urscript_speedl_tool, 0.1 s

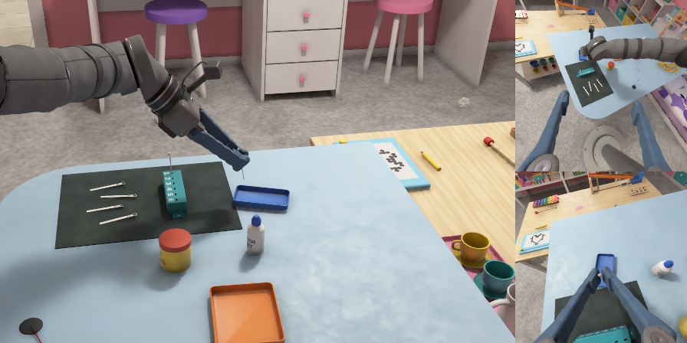R -20 569 966, 69 72 8, 12 0 -99, 3. L -426 295 1025, 59 73 -34, -39 -11 -92, 124. Camera 656, 1 52 85, 100 -2 0

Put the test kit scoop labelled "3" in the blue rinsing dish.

speedl(in_tool([0.068, 0.008, 0.124, -0.06, 0.16, 0.08]), a=5) # right
rq_move(255) # right
speedl(in_tool([0.000, 0.000, 0.000, 0.00, 0.00, 0.00]), a=5) # left
rq_move(0) # left
